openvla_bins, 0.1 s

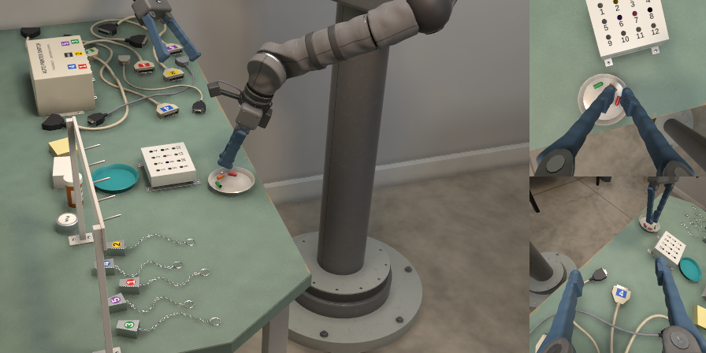R -208 -295 2152, 50 86 -12, -45 13 -88, 124. L -84 -39 1956, -39 76 52, 10 -53 84, 11. Camera 1128, 3 -82 -57

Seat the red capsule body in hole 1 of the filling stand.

128 128 128 128 128 128 255 128 129 129 128 128 129 23
